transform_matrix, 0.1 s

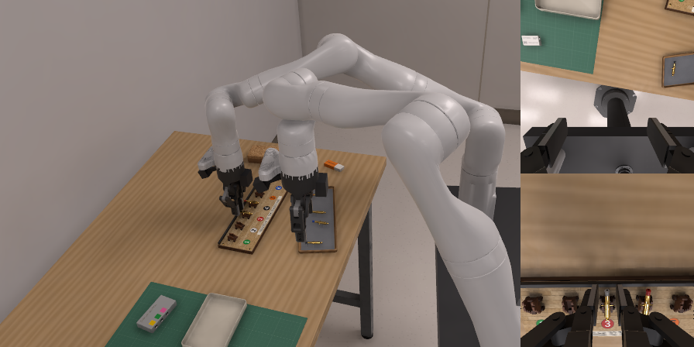R 698 -205 51, 0 0 -100, -19 -98 0, 20. L 452 85 253, 0 0 -100, 0 -100 0, 85. Camera 246 1045 1093, 23 -78 -58, -97 -20 -12
right matrix: 0.982 -0.190 -0.002 0.698 -0.190 -0.982 -0.002 -0.205 -0.002 0.002 -1.000 0.051; gripper: 0.020
left matrix: 1.000 0.000 0.000 0.452 0.000 -1.000 0.000 0.085 0.000 0.000 -1.000 0.253; gripper: 0.085

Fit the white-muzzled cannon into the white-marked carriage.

right matrix: 0.982 -0.189 -0.002 0.698 -0.189 -0.982 -0.002 -0.205 -0.002 0.002 -1.000 0.049; gripper: 0.000
